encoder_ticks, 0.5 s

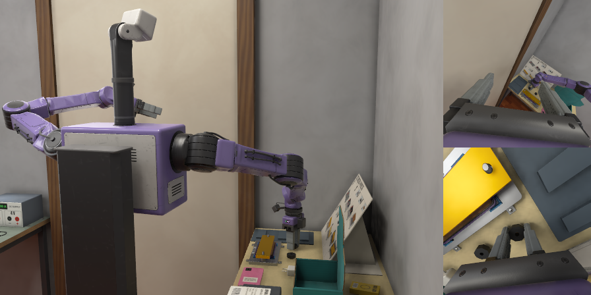R joints 70 52 82 63 69 75 -82, 557 -418 818, 0 0 -100, 96 -29 0, 30. L joints 146 69 53 115 132 35 -26, 533 151 1332, 54 -78 -32, -77 -61 20, 94. Torso joints 835. Base. Camera -1095 -721 1446, 93 34 -14, 34 -94 -1
2845,2636,2980,2769,2827,2897,1120,30,3713,2837,2648,3357,3550,2444,1751,94,835,0,0,2048

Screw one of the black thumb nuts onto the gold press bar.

2951,2659,2930,2877,2813,2961,746,25,3711,2836,2649,3356,3551,2444,1749,94,835,0,0,2048
